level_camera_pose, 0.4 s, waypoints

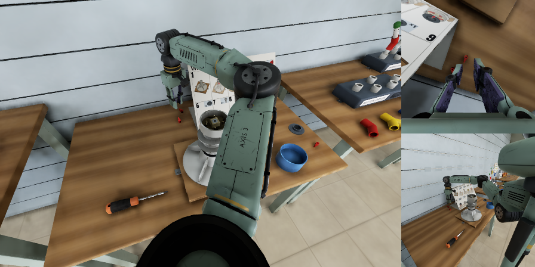R -105 470 600, 0 100 -1, -74 -1 -67, 24. Base. Head 2 49. Camera 607, 0 75 66, 100 0 0
R474617400500600499426499433024 B500500500 E500500

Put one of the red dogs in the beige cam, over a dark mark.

R471632406500600500416500446024
